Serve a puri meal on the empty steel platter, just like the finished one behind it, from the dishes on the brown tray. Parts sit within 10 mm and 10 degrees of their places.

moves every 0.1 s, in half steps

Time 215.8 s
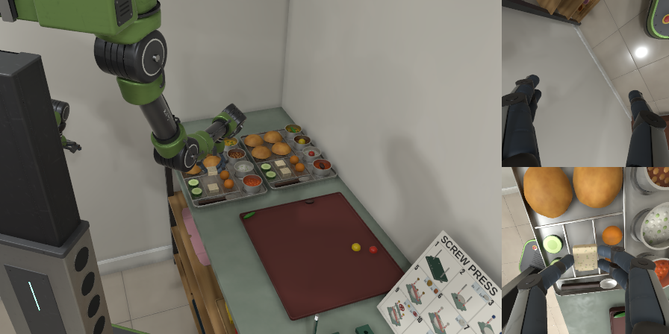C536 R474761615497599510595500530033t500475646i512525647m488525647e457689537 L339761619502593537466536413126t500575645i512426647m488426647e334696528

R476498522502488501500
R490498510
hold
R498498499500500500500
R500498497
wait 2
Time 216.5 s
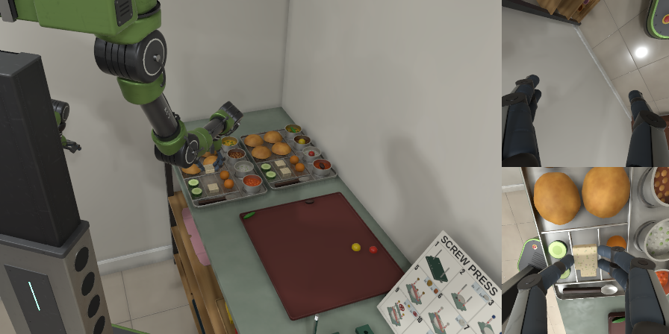C536 R472761617496599510594501533033t500475646i512525647m488525647e457688540 L339761619503593537466536413126t500575645i512426647m488426647e334696527

hold
hold
hold
R502500497
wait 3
R498518499
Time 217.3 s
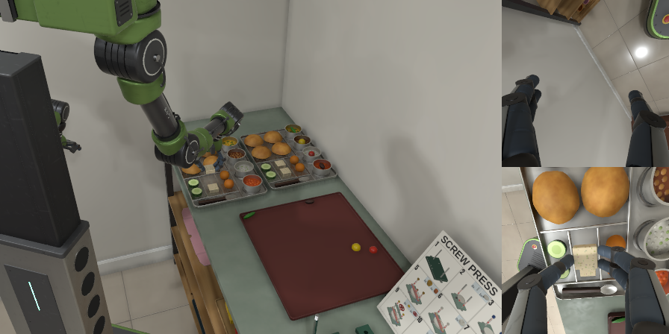C536 R472761617496599510594501533033t500475646i512525647m488525647e457688540 L339761619503593537466536413126t500575645i512426647m488426647e334696527

R496536499498498499500
R496554499
R497558500
R498548499
R498534499
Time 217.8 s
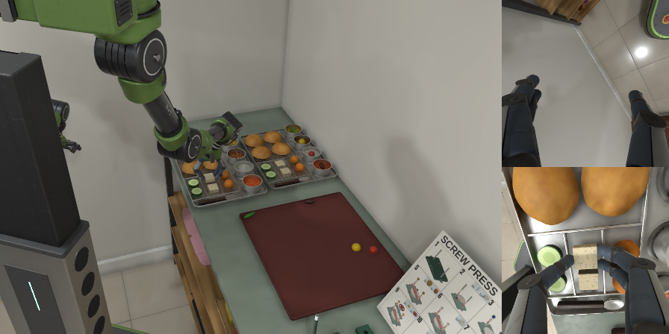C536 R472772617496599509594501534033t500475646i512525647m488525647e458686544 L339761619503593537466536413126t500575645i512426647m488426647e334696527

hold
hold
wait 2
R500500497t500501500i500499500m500499500
R500502497t500500501i500499500m500499500
R500500497t500498500i500502500m500502500
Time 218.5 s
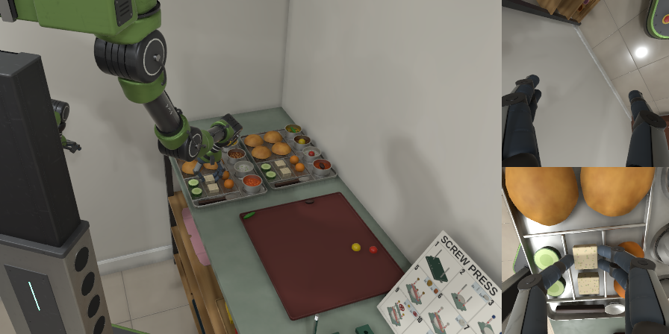C536 R472774617496599510594500534033t500475646i512526647m488525647e459686545 L339761619503593537466536413126t500575645i512426647m488426647e334696527

R500498497t500497500i500503500m500503500
R500496497t500496500i500504500m500504500
R500492497m500504500
R498482499t500496500i500501500m500504500
R498470499t500498500i500499500
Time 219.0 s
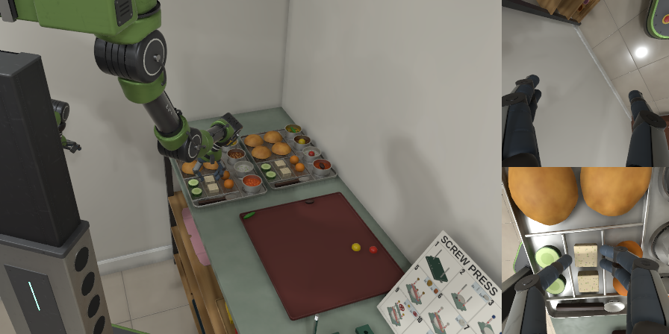C536 R472772617496599509594500534041t500471646i512529647m488529647e459686544 L339761619503593537466536413126t500575645i512426647m488426647e334696527

R498458499m500501500
R500452497m500499500
R500464497
hold
Rt500500499
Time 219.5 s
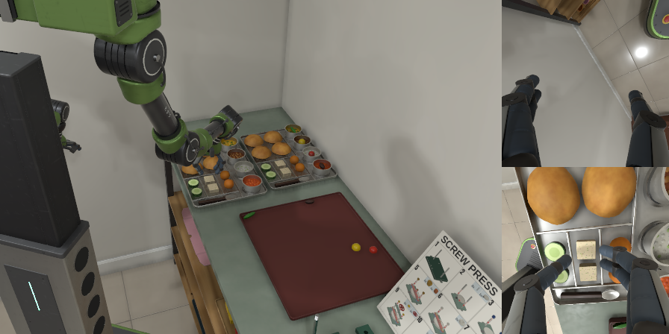C536 R472765617496599510594500534040t500471646i512528647m488529647e457687541 L339761619503593537466536413126t500575645i512426647m488426647e334696527

hold
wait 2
R502486494510496497500t500508500i500491500m500491500
R505474486520490493500t500501500i500498500m500498500
R516464472530476487500t500502500i500498500m500498500
R525460456533462480500t500504500i500495500m500495500
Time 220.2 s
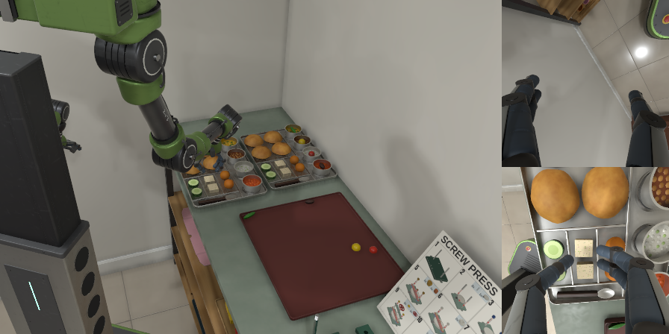C536 R473763617498599516593496537033t500474645i512524647m488524647e455690535 L339761619503593537466536413126t500575645i512426647m488426647e334696527

R538462443534446471500t500504500
R545468434532438461500t500504500i500495500m500495500
R550476430524432455500t500504500i500497500m500496500
R553482427513430452500t500502499i500498499m500498499
R555490424499426452500t500502500i500499500m500498500
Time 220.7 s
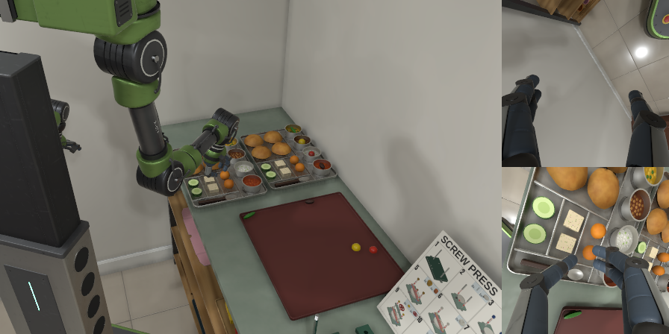C536 R483755603510590541560461570021t500480645i512518647m488518647e448695516 L339761619503593537466536413126t500575645i512426647m488426647e334696528

R557496425488426453500t500501500i500498500m500498500
R559504425476426459500
R560510427467426468500i500499500
R559518429458426479500i500501500m500501500
R557522431454426488500i500501500
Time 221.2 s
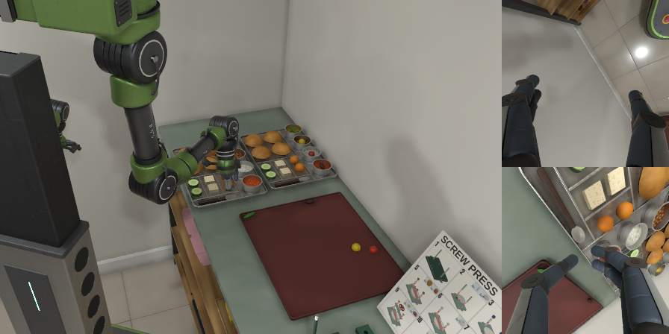C536 R496756587513593534501466594019t500481645i512517647m488517647e445696510 L339761619503593537466536413126t500575645i512426647m488426647e334696528

R558524433453426499500
R557524435454426508500
R552518441464434511500
R543514447476442509500
R530506460487456508500
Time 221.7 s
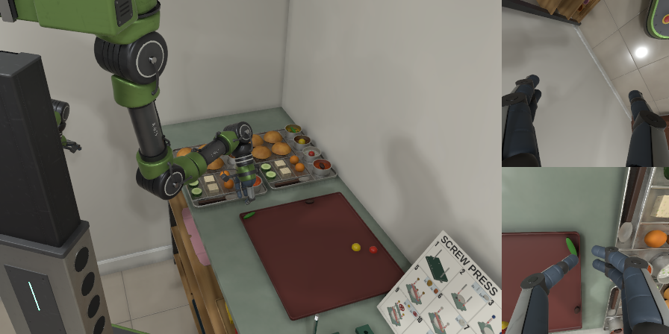C536 R507761573499600509453491588020t500481645i512518647m488518647e449695515 L339761619503593537466536413126t500575645i512426647m488426647e334696528

R519504472492470504500
R509500484
hold
hold
hold
hold
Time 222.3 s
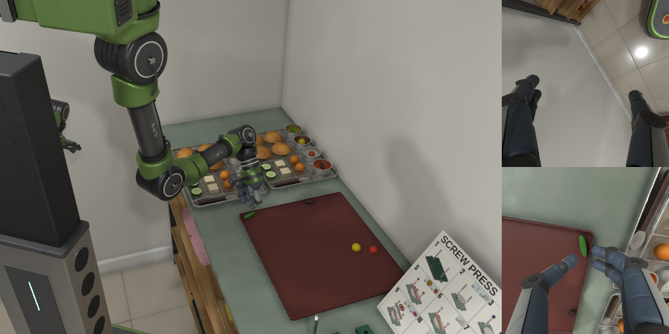C536 R510762570496600505442494581020t500481645i512518647m488518647e449695514 L339761619503593537466536413126t500575645i512426647m488426647e334696528

hold
hold
R501516498
R502534497503500500500
R505550496
R502554497
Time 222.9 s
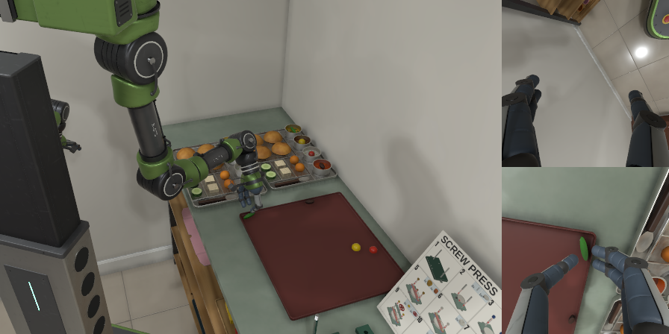C536 R511768570496600506442493581020t500481645i512518647m488518647e449695514 L339761619503593537466536413126t500575645i512426647m488426647e334696528

R501544498
R500532497
R500516493
R501508488
R502506487
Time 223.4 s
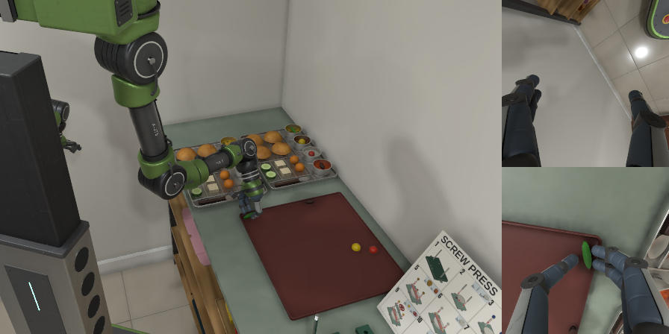C536 R511773569496600506442493581020t500481645i512518647m488518647e450695515 L339761619503593537466536413126t500575645i512426647m488426647e334696528

R503506490
R502508491
R500512493m500498500
R500514490m500497500
R501514488
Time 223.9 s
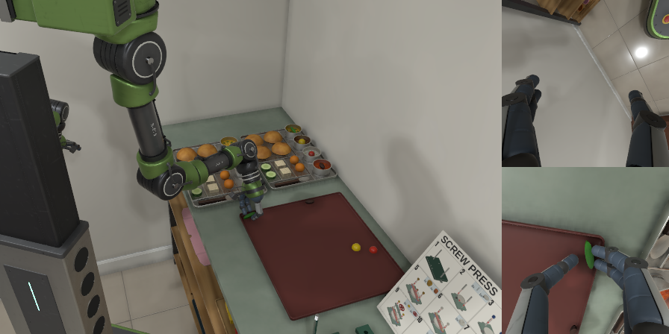C536 R511774568496600507442492581021t500481645i512518647m488520646e450695514 L339761619503593537466536413126t500575645i512426647m488426647e334696528

Rm500496500
R500514490m500495500
Rm500494500
R499514492m500493501
Rm500492501
hold
Rm500491500
Rm500490500
R499512492m500490499
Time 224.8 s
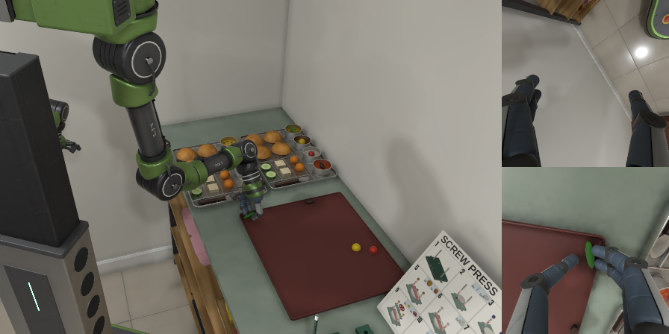C536 R512773568496600508442491581021t500481645i512518647m488521647e449695514 L339762619503593537466536413126t500575645i512426647m488426647e334696528

R499506492m500489499
R500504490
R502494497m500499500
R500496493m500505500
R499502492m500506500
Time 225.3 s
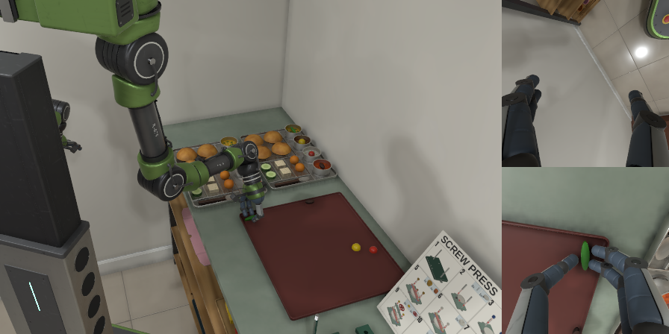C536 R512774567496600506442492581017t500481645i512518647m488513647e449695514 L339761619502593537466536413126t500575645i512426647m488426647e335696528

R500504493m500505500
R501506496
hold
R501504498
Rt500500501
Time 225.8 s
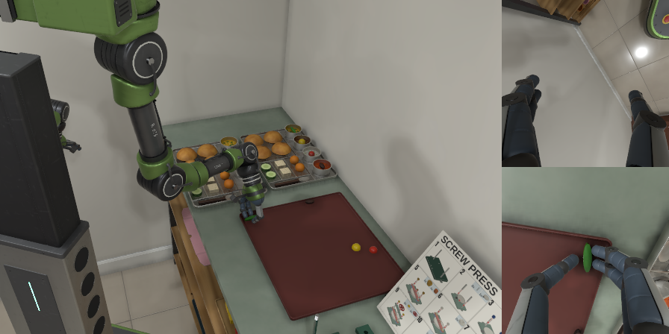C536 R512775566496600506442493581019t500482645i512518647m488517647e449695514 L339761619503593537466536413126t500575645i512426647m488426647e334696528

hold
hold
hold
Rt500503501i500496500m500496500
Rt500504500i500495500m500495500
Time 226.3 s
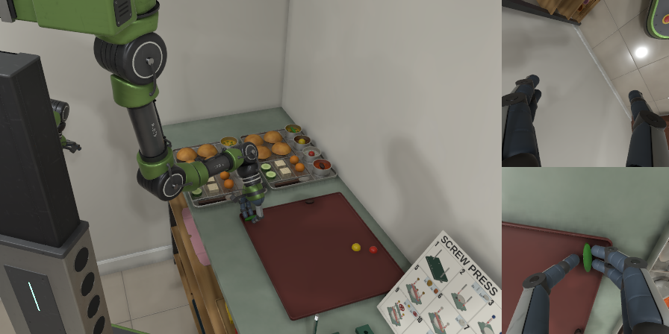C536 R512775566496600506442493581016t500483645i512516647m488516647e450695514 L339761619503593537466536413126t500575645i512426647m488426647e334696528

R498504499t500504500i500495500m500495500
Rt500505500i500495500m500495500
Ri500495500m500495500
Rt500501500i500499500m500499500
Rt500502499i500498499m500498499
hold
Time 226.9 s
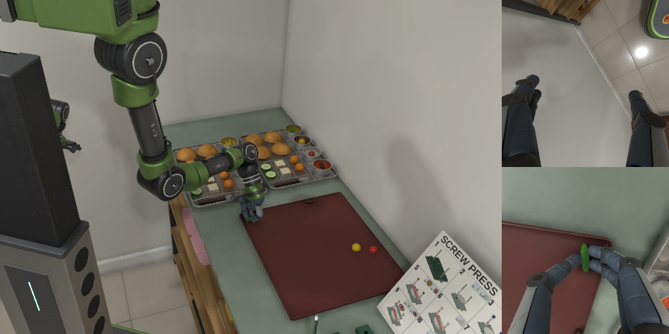C536 R512775566496600506442493581009t500486646i512512647m488512647e450695514 L339761619503593537466536413126t500575645i512426647m488426647e334696528

Rt500504499i500496499m500496499
R498494499i500496499
R498484499
R496462505500496500500
R495442516500494500500
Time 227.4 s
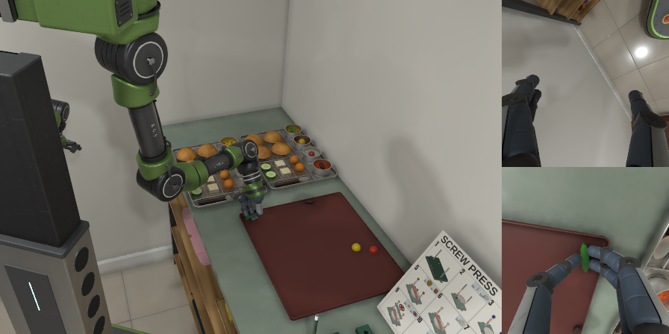C536 R512771566496600506441493581008t500486646i512511647m488511647e449695513 L339761619502593537466536413126t500575645i512426647m488426647e334696528

R489424542500486500500
R485418566498476499500
R479422587498468499500
R477430600498464499500
R475438609500462500500
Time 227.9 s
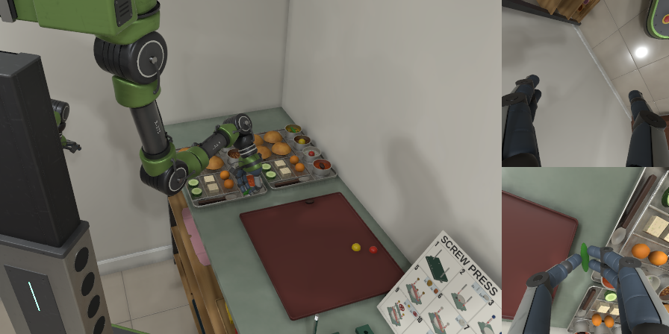C536 R508755583496600504426494568008t500486646i512511647m488511647e451695519 L339761619502593537466536413126t500575645i512426647m488426647e334696528

R474442611498460499500
R474444611498460499500
R474442608500462497500
R475438606501462498500
R475434606501462498500
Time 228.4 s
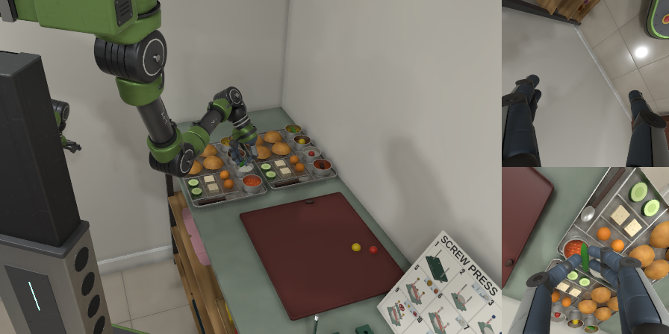C536 R503743607497600502410496543008t500486646i512511647m488511647e454691533 L339761619502593537466536413126t500575645i512426647m488426647e334696528

R476432605500462500500
R476432605501462498500
R474432604501462498500
R474432604501462498500
R476434605500464497500
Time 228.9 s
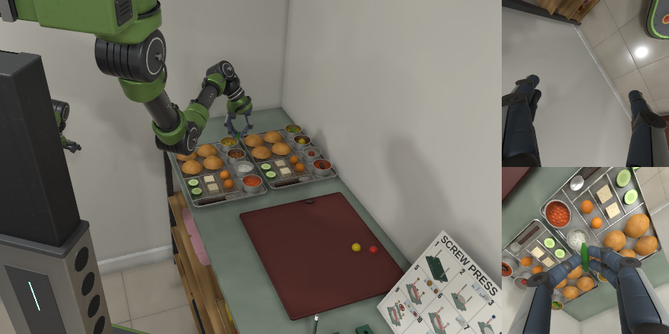C536 R498730628497600501402497519008t500486646i512511647m488511647e456684549 L339761619502593537466536413126t500575645i512426647m488426647e334696527

R475436606500462497500
R475438606501462498500
R475442609501460498500
R474448611501460498500
R474454611501460498500
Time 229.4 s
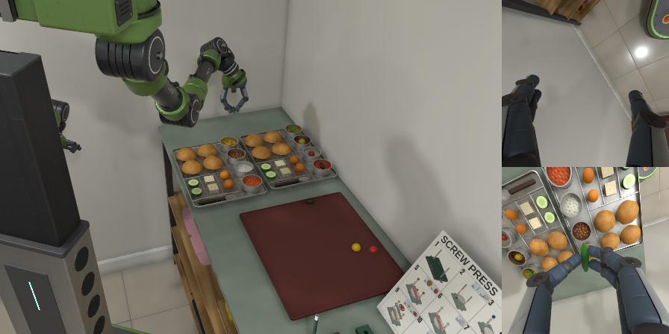C536 R493716654499600499401499487008t500486646i512511647m488511647e456672567 L339761619503593537466536413126t500575645i512426647m488426647e334696527

R476464605502462497500
R477474593502466497500
R482486574501474498500
R486492552503480500500
R493494530
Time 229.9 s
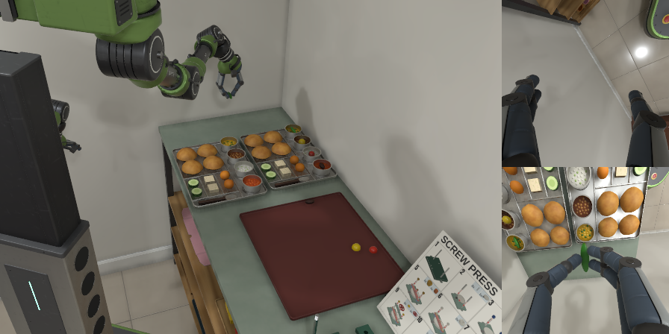C536 R489712672500600500406500466008t500486646i512511647m488511647e456657580 L339761619503593537466536413126t500575645i512426647m488426647e334696527

hold
hold
hold
hold
R501502496 L500502500
R500510497e500504503 L500510500e499510504
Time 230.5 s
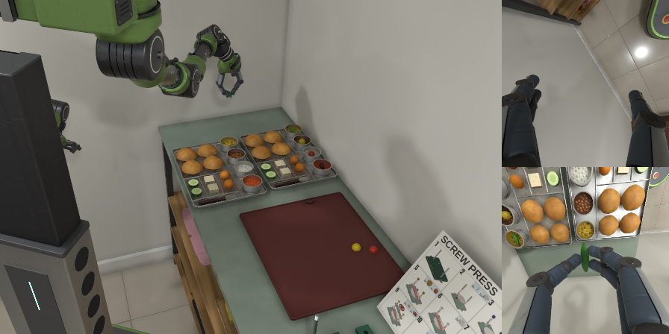C536 R489712673500600500406500465008t500486646i512511647m488511647e456655581 L339762619503593537466536413126t500575645i512426647m488426647e334696527

R500522497e500518503 L500522497e500522503
R500534497e500532503 L500534497e500538503
R500546497e500542503 L500546497e500548503
R500556497e502546504 L500558497e501552506
R500562497e502546504 L500562497e501552506
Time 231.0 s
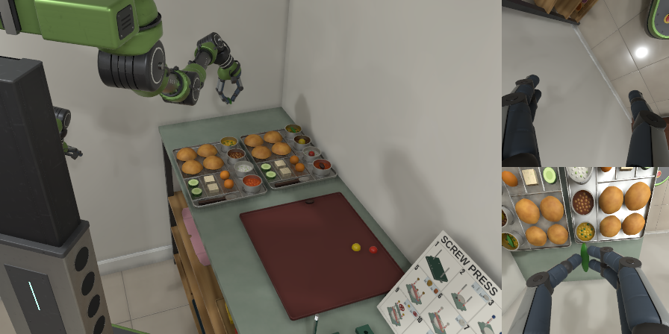C536 R489721673500600500406500465008t500486646i512511647m488511647e456663581 L339770619503593537466536413126t500575645i512426647m488426647e334703527

R500556497e502546504 L501558498e501552506
R500552497e500546503 L501554498e499552504
R500550497e500546503 L500550497e500552503
R501548496e500546503 L498548499e500552503
R501548496e500546503 L498548499e500552503
